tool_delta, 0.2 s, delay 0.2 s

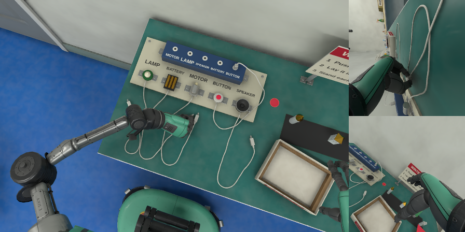R 365 700 -45, 5 94 34, 13 -34 93, 96, tips 15 -12 123, 21 106 124, 4 106 125, -13 107 122, -28 104 102. L 39 978 174, 49 71 51, -72 0 69, 0, tips 15 -37 123, 17 -59 124, 6 -45 63, -10 -42 56, -22 -41 51. Base. Camera 994, -1 98 19, 100 1 0

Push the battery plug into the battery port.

R500500500i500500500r500500500 L455503474500511469500t501495498i500507498m500500501r500499499l501500500 B500500500
